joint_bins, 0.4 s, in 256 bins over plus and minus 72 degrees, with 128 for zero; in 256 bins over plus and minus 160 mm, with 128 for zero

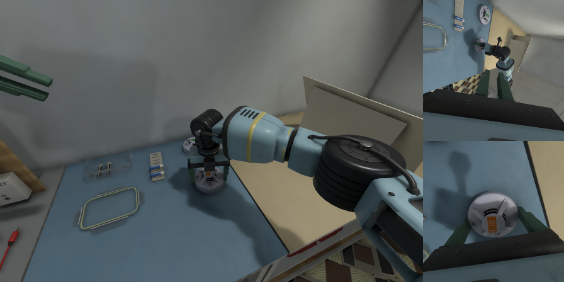R joints 116 1 -95 57 -91 84 51, 594 10 23, 0 -1 -100, 10 -100 1, 99. L joints 111 66 -40 101 -59 84 -115, 489 287 371, 30 -74 -60, 21 -56 80, 18. Torso joints 375. Base. Camera 211 0 471, 79 0 -61, 0 -100 0

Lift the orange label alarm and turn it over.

132 137 139 137 137 128 127 206 128 128 128 128 128 128 128 41 128 128 128 128
